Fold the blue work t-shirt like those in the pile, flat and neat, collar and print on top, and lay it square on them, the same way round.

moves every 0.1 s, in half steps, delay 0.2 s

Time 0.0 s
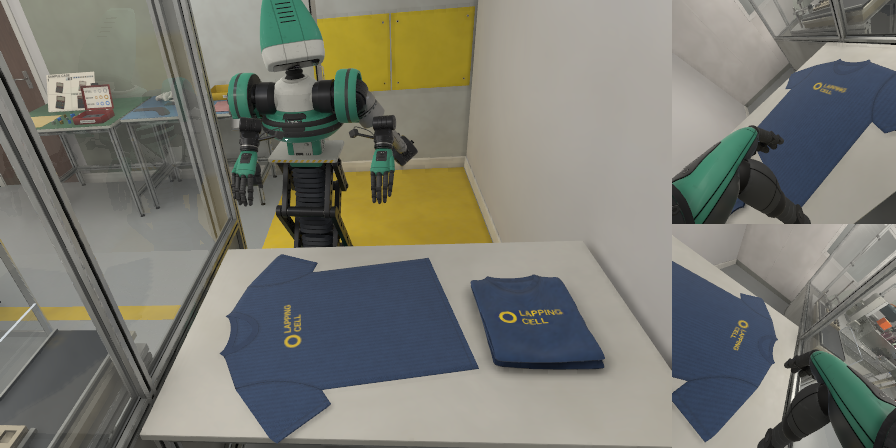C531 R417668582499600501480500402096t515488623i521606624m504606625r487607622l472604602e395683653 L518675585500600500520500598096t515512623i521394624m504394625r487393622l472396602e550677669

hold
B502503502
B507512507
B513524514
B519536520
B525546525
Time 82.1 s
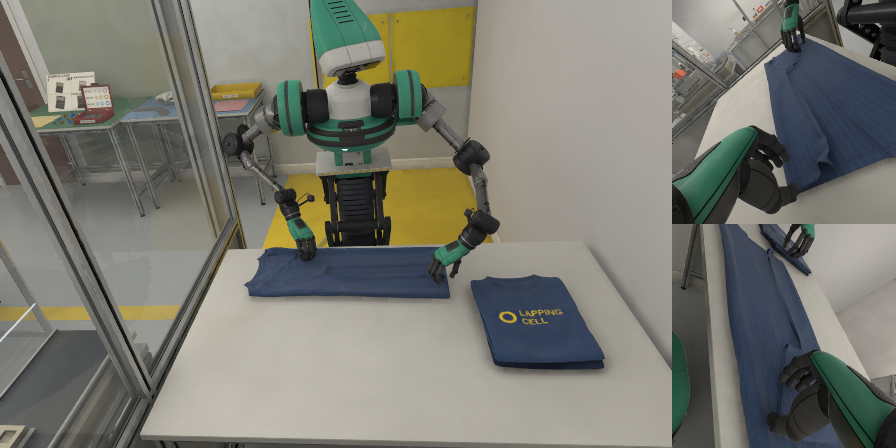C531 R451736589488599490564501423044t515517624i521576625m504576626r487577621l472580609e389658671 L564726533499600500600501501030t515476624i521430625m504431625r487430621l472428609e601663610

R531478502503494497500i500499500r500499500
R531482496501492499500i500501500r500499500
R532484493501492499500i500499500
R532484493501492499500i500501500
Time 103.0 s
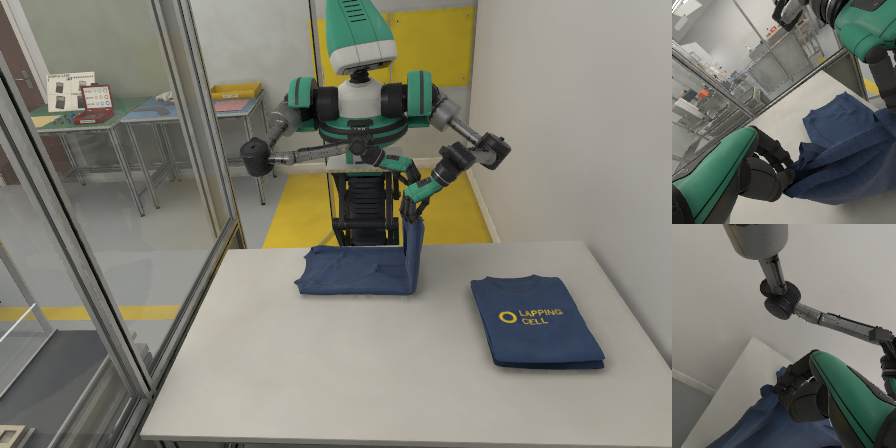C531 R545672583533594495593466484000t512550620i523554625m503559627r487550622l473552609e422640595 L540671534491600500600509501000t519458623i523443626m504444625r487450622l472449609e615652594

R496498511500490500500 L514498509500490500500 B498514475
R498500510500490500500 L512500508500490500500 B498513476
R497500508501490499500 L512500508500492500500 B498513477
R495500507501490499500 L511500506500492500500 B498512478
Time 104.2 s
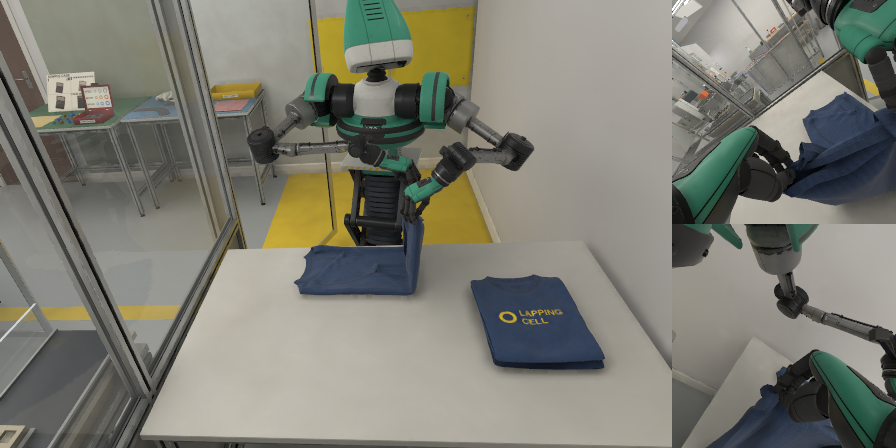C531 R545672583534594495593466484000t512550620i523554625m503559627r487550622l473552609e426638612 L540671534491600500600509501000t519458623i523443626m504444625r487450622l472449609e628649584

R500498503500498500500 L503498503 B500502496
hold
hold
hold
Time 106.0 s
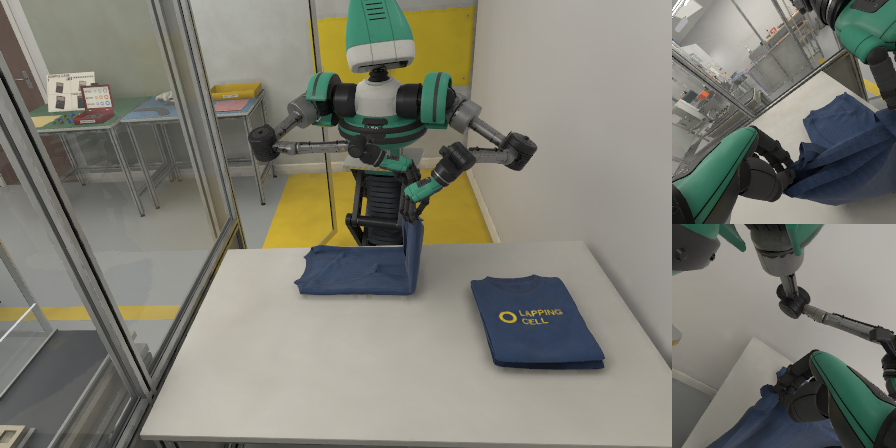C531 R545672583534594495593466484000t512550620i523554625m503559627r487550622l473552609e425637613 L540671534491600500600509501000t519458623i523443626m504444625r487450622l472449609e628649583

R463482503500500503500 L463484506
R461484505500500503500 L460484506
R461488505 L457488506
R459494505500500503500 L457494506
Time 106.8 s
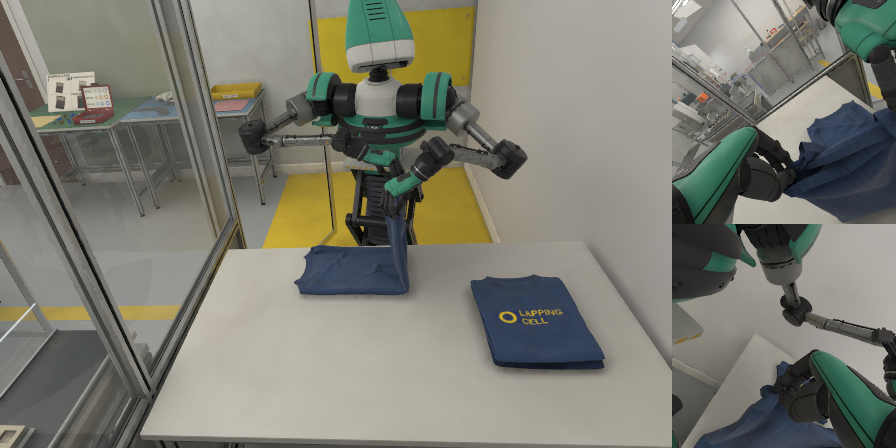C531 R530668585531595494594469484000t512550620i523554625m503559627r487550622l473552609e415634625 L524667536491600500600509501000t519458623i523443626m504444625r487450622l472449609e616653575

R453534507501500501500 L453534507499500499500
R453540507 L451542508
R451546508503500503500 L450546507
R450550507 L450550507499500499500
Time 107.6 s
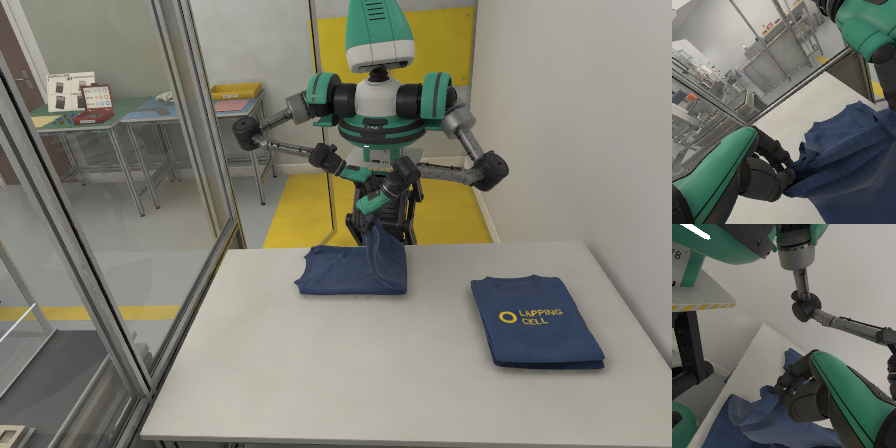C531 R510684588528596495594471484000t512550620i523554625m503559627r487550622l473552609e407637644 L504683539494600500600506500000t519458623i523443626m504444625r487450622l472449609e602661573

R451544506500500503500 L450546507
R451544506 L453546507499500499500
R453544507 L453544507
R454544506 L454544506499500499500
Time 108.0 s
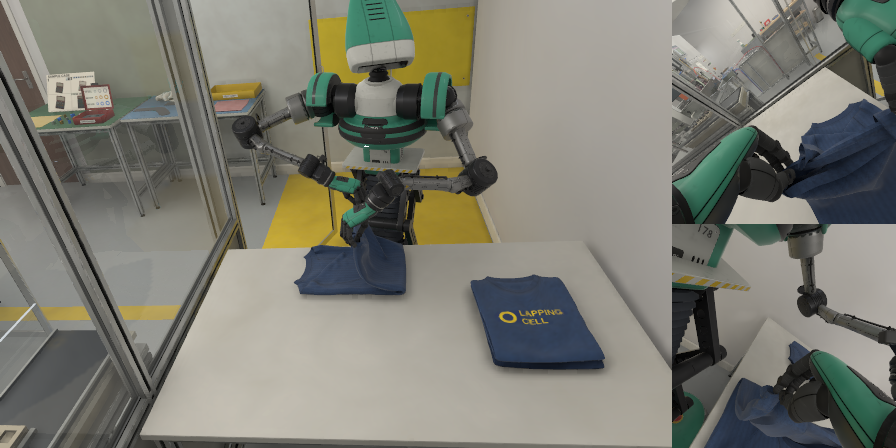C531 R499694589527596495595473484000t512550620i523554625m503559627r487550622l473552609e405639651 L494693541495600500600505500000t519458623i523443626m504444625r487450622l472449609e593664573

R454544506 L456544507
R456544504500500503500e497498518 L457542506499500499500
R459542505e498498515 L458542507
R460542503e499502514 L460542506499500499500
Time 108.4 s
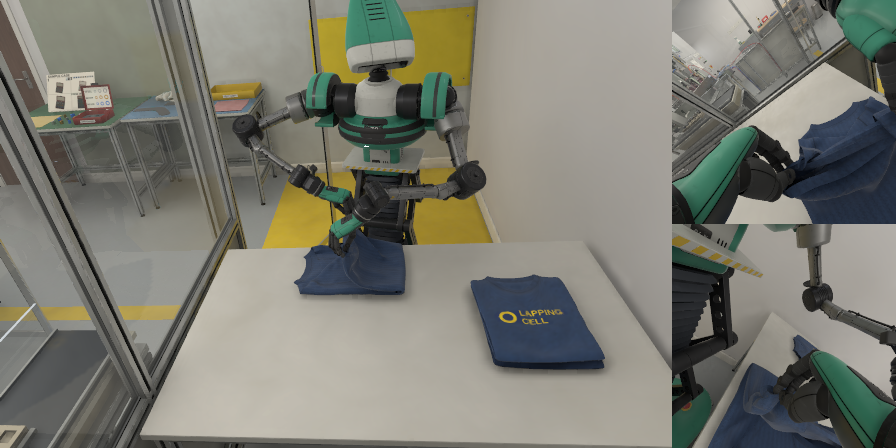C531 R490703591526596495595473484000t512550620i523554625m503559627r487550622l473552609e404639657 L485702542497600500600503500000t519458623i523443626m504444625r487450622l472449609e585667573

R463542506e499504514 L463544506
R464540505 L464540505501500499500
R466538504501500501500 L467538505
R467536502 L467536505499500499500
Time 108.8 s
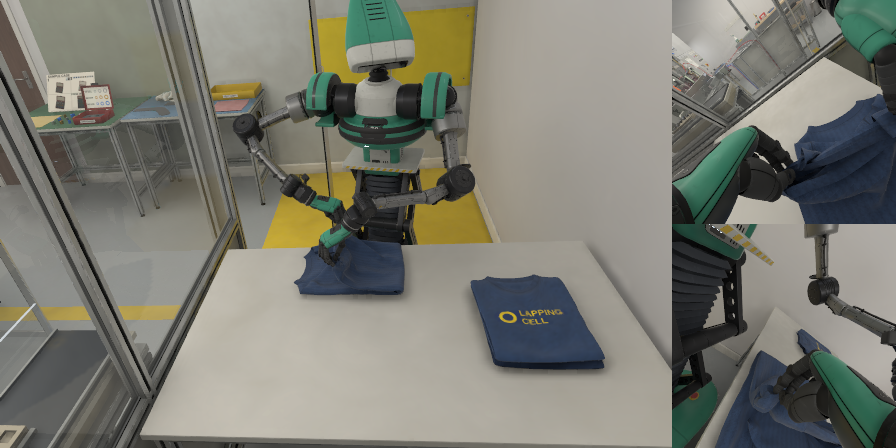C531 R482712592525597495595474484000t512550620i523554625m503559627r487550622l473552609e404640659 L476711543498600500600502500000t519458623i523443626m504444625r487450622l472449609e577669575

R471536504 L469534504
R473532503 L471532504
R476530503500500503500 L476530503
R477526501 L479526503499500499500
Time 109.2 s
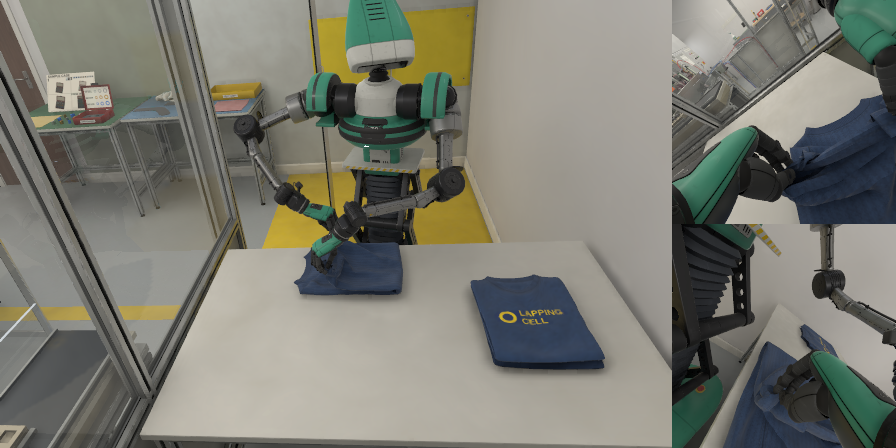C531 R475720593525597496595475484000t512550620i523554625m503559627r487550622l473552609e405642661 L470718544499600500600501500000t519458623i523443626m504444625r487450622l472449609e570670576

R481524503 L481522503
R489514502 L489514502
hold
Lt502468483
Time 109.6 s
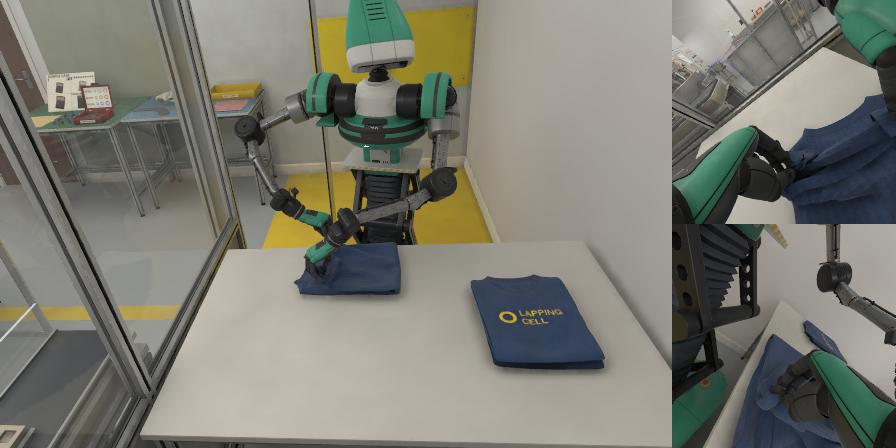C531 R471725593524597496596476484000t512550620i523554625m503559627r487550622l473552609e405643661 L466724545500600500600500500000t519458623i523443626m504444625r487450622l472449609e566670577

hold
Lm501511495
Lr500501500l500501500
R497502500 L496502501501500499500
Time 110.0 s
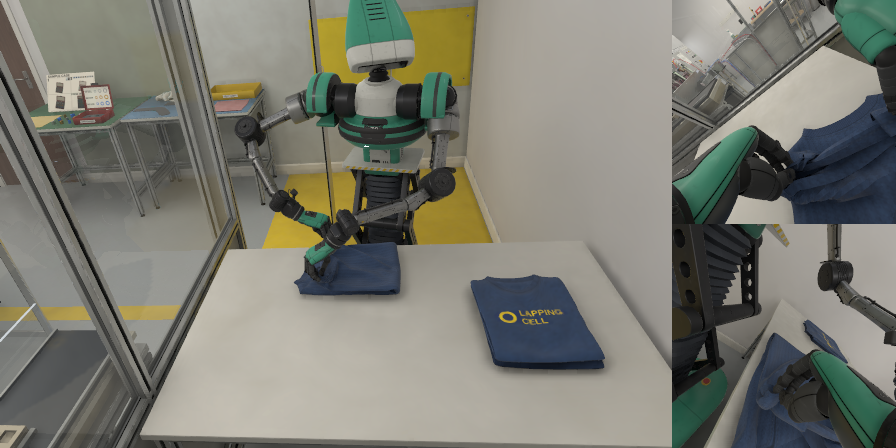C531 R471725593524597496596476484000t512550620i523554625m503559627r487550622l473552609e405643661 L466724545500600499600500500000t519457623i523443626m504444625r487450622l472449609e566670577

R492506499 L490506501t501468482m500512494
R484512500 L483510502500500497500
R482516500 L480514502
R480518502 L477516501500500497500
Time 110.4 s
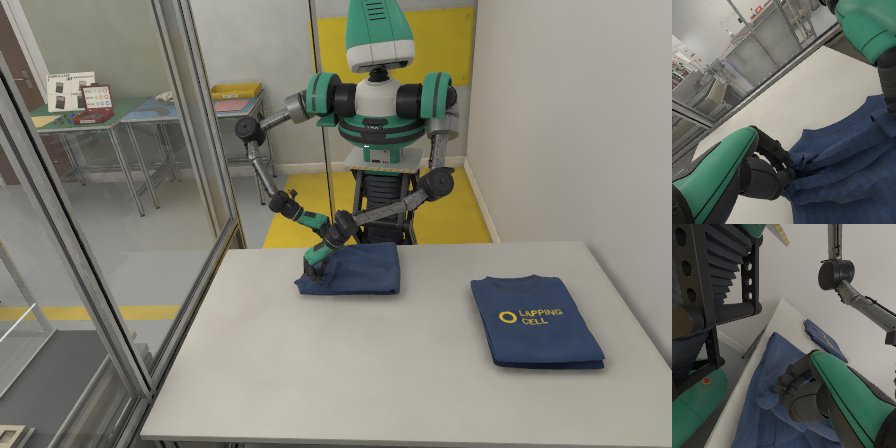C531 R469726593524597496596476484000t512550620i523554625m503559627r487550622l473552609e405643661 L464725545501600500600499500000t519457623i523443626m505444626r487451622l472449609e563669577

R479518500 L476520500500500497500
R477518501 L474520501499500496500
R477520501500502500500 L476520503
R482518500 L477516501500500497500
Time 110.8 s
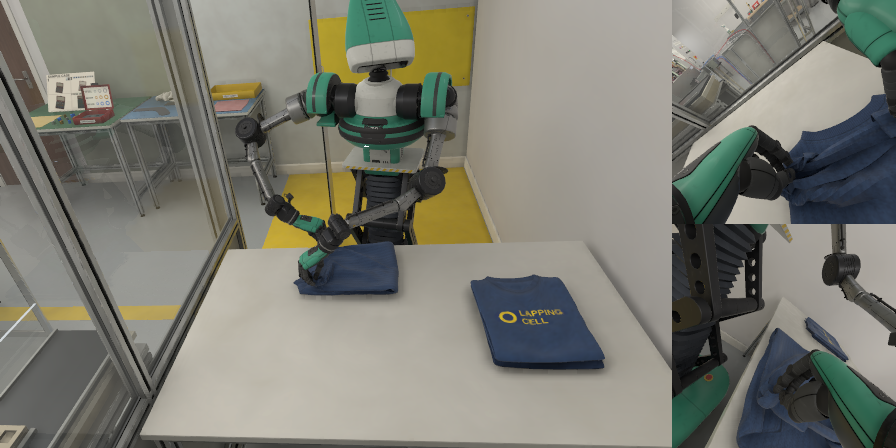C531 R466730594524597496596476484000t512550620i523554625m503559627r487550622l473552609e406644661 L460729545503600500600497500000t519457623i523443626m505444626r487451622l472449609e558668578

R484514500 L483516502e472484501
R490510501 L489510499e482486497
hold
R500502500
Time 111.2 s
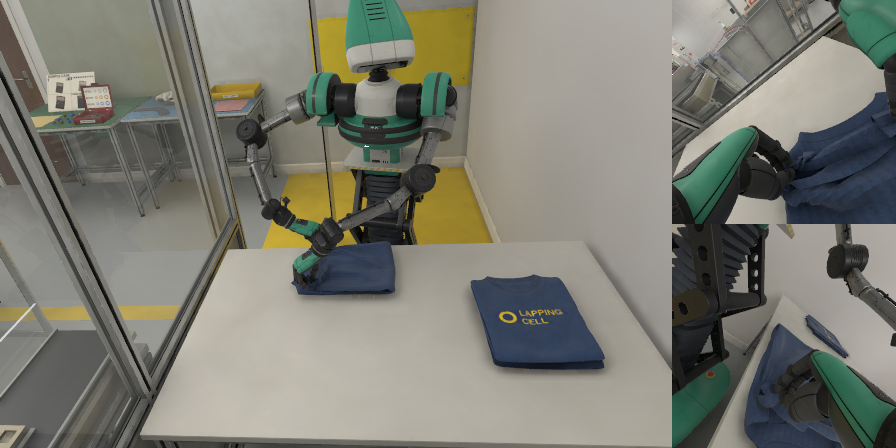C531 R462733594524597496596476483000t512550620i523554625m503559627r487550622l473552609e406645661 L455732545505600500600495500000t519457623i523443626m505444626r487451622l472449609e551666579

hold
hold
Rt506521488i497484492m502487494r500501500l499501500 Lt501472485i497521491m500510495r500499500l500498501
Rt504504497i497495496m501495496r500508500l499506500 Lt498489494i498509496m500502498r500492500l499492501
Rt503485503i497507499m501504498r500510500l499515500 Lt497509500i499495498m499492499r500485500l500487501
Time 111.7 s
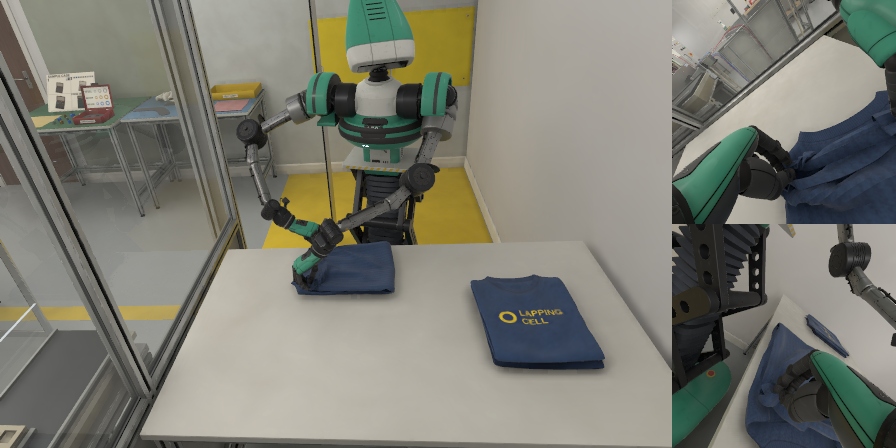C531 R462734594524597496596476483000t512550620i523554625m503559627r487550622l473552609e406645661 L455733545505600500600495500000t519457623i523443626m505444626r487451622l472449609e550665579

Rt502477505i497512501m500507499r500513500l500512500 L500500500499500499500t497516501i500490499m500489500r500482501l500486500
Rt504476505i498512501m501507499r501509500 Lt497518502i500489500m500490500r500489500
Rt501487502i499507501m500505500r501507500l501505500 Lt499512501i500493500m500495500r500495499l501493499
Rt500497500i500502500m500501500 Lt500504500i500499500m500499500
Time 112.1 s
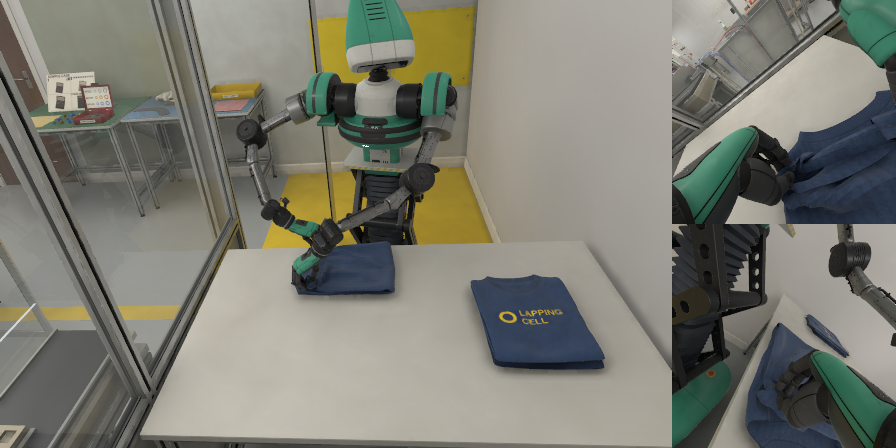C531 R462734594524597496596476483015t515534624i521563625m504564625r487562622l472565609e406645661 L455733545505600500600495500018t516468623i521436625m504435625r487434623l472435610e550665579

Lt500499500
R499500501499500501500i500499500 L496500501501500501500t500499500
R493502501500500506500i500499500 L487502501501500504500
R486502502501500510500i500501500m500501500l500501500 L479504503500500506500i500499500m500499500r500499500l500499500e484490500
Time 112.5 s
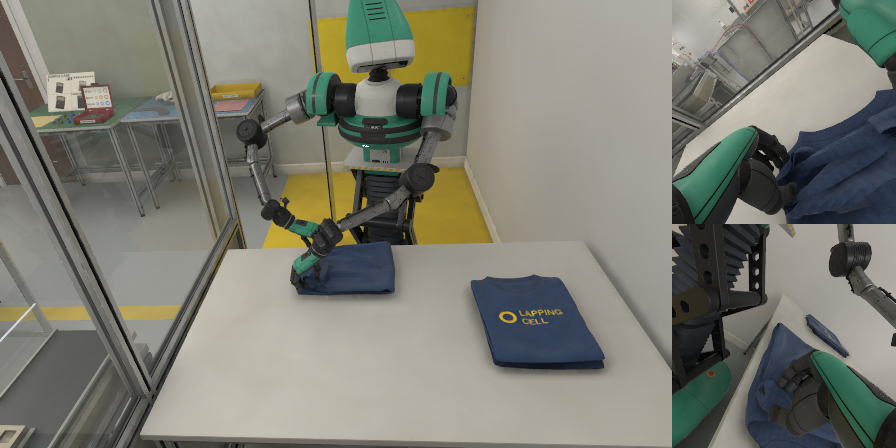C531 R462734594524597496596476483025t515527624i521567625m504566625r488567622l473569610e406645661 L455733545505600500600495500027t515474624i521432625m504432625r487432621l473430609e549665579

R482502500502500511500i500501500 L473504503498500507500t500501500e480484499
R477502501503500513500t500499500r500501500 L467502502498500507500e473480500
R473502503502500514500 L463502503501500507500e460476506
R466504504502500514500 L460502503500500506500t500498500i500501500m500501500r500504500l500504500e448472514
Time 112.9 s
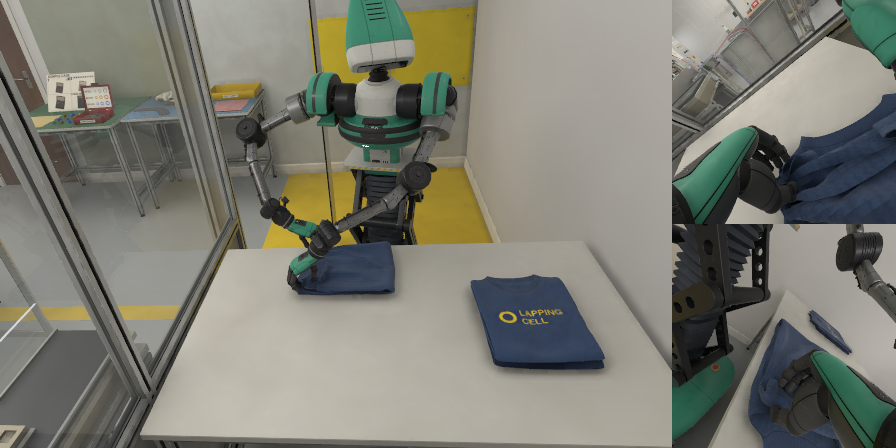C531 R458734594517598497597482483025t515527624i521567625m504567625r488567622l473569610e405644661 L450734545501600500600499500028t515474624i521432625m504432625r487431621l472429609e545662579

R456502504503500513500 L460500503500500506500t501492498i500504499m500502499r500506500l500506500e436464524
R453498504503502513500t500499500i500501500m500501500r500501500l500501500 L463492503500500506500t501493499r500504500l500504500e443464523
R459492505503504513500 L472478498500498506500t500498500i500501500m500501500r500499500l500499500e468474509
R473480503502506511500t500498500i500502500m500502500r500502500l500502500 L482470495498498504500t499506501i500496501m500498501r500495500l500495500e498488491
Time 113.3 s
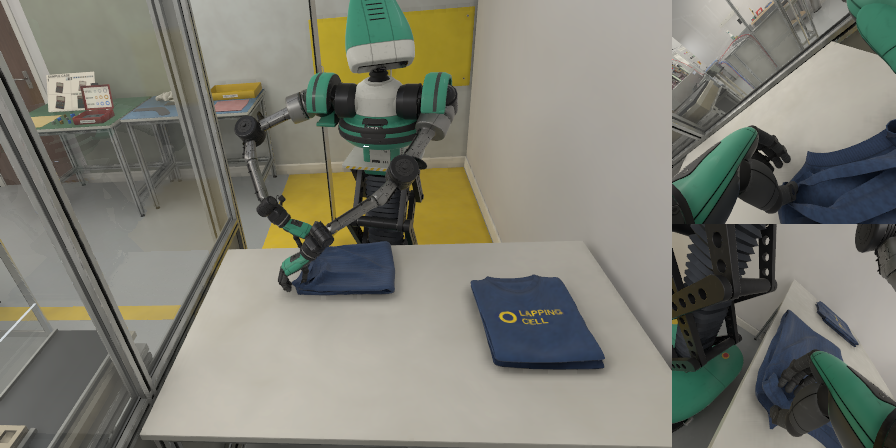C531 R452735595509600498598491483026t515526624i521567625m504567625r488568622l473569610e405642662 L443734546498600500600502500025t515472624i521433625m504432625r487435621l472433609e536657582

R486464499501512507500 L493466495t499507501m500497501r500494500l500494500e521496476
R496458501501516504500l500502500 L504470496i500497500e536502468
R503462500501520501500m500501500 L511472498501500501500t500503501e542502466
R508468501501520501500t500499500i500501500r500501500 L520476498i500499500m500499500r500499500l500499500e546498465
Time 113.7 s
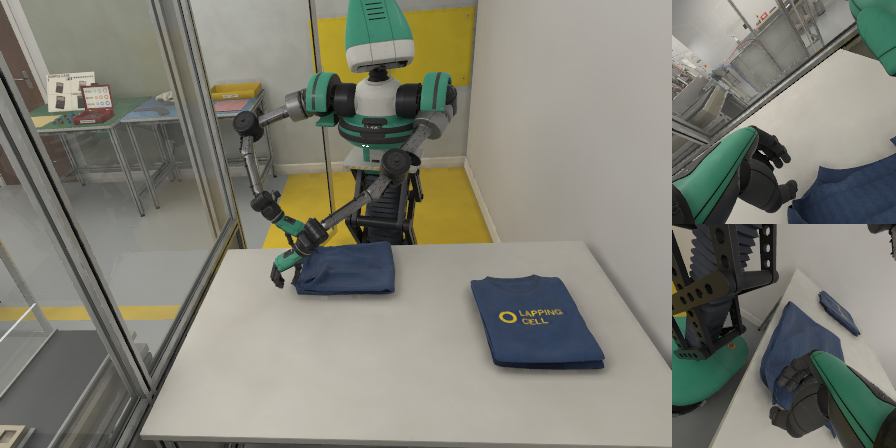C531 R445730595501600500597499476030t515524624i521569625m504569625r488570622l473571610e403637666 L439728546495600500600505501028t515474624i521431625m504431625r487431621l472429609e536653580

R511470501500520500500 L527478497t500501500e551492461
R515472502500520500500m500501500l500501500 L534482496i500499500m500499500l500499500e553490461
R520476501500518500500 L540484497
R524480500500518500500 L546486497t500501500i500499500r500499500
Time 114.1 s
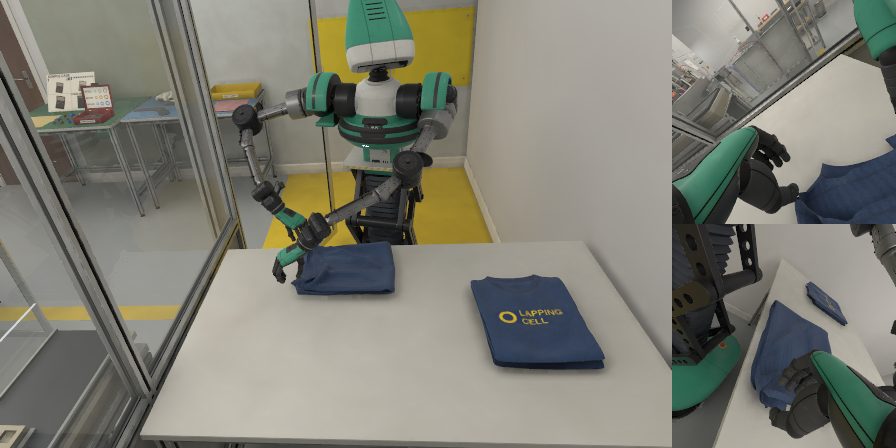C531 R446723595500600500593500463032t515524624i521570625m504570625r488571622l473572609e403633671 L443724545495600500600505501032t515476624i521430625m504430625r487429621l472427609e546652572

R528484499500518500500 L550490499
R530488500500516500500t500499500i500501500r500501500 L551492497
R531492499500514500500 L551492497
R531494499500512500500 L550494499m500499500l500499500
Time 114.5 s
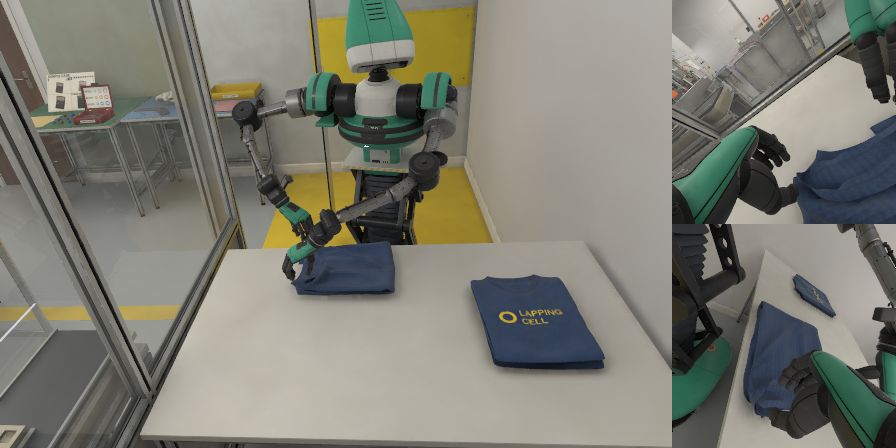C531 R451719595500600500587500451032t515523624i521570625m504571625r488571622l473573609e402631673 L453722545495600500600505501033t515477624i521429625m504429625r487428622l472427609e558652566

R531496499500510500500 L548498500
R524498500500508500500 L537500499
L518500500
hold
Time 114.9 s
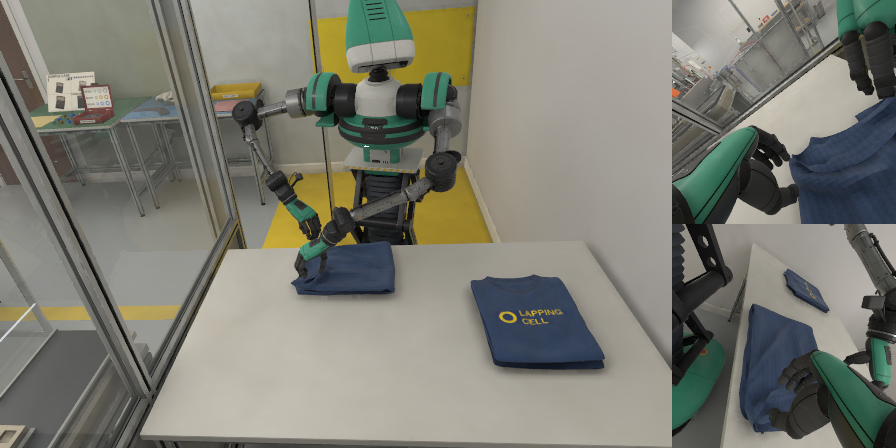C531 R457718595500600500583500444033t515523624i521571625m504571625r488572622l473573609e402632672 L463721544495600500600505501033t515477624i521429625m504429625r487428622l472426609e569652564

R499500501
hold
hold
R509500492500498500500i500499500r500499500 L516494494500502500500t500501500i500499500
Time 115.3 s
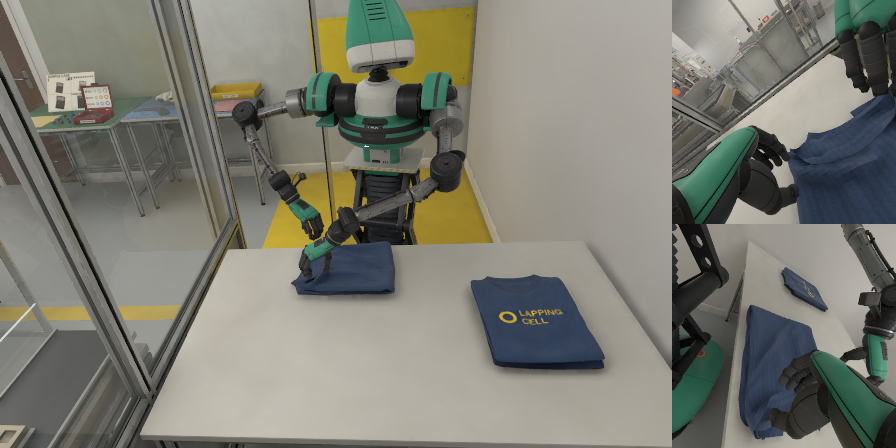C531 R458718595500600500582500443033t515523624i521571625m504571625r488572622l473573609e403632672 L464721544495600500600505501034t515477624i521429625m504428625r487428622l472426609e569652564

R518502481500494500500r500498500l500499500 L532490488499504499500r500499500l500499500e527488492
R524504473500492500500t501505499i500497499m500499499 L546488483499504499500e539484490
R527506468500492500500t500502500i500498500m500498500r500498500 L552486483500504497500t500501500i500499500m500499500
R529508464500490500500t500504500i500498500m500499500l500499500e504520451 L559486480500504497500
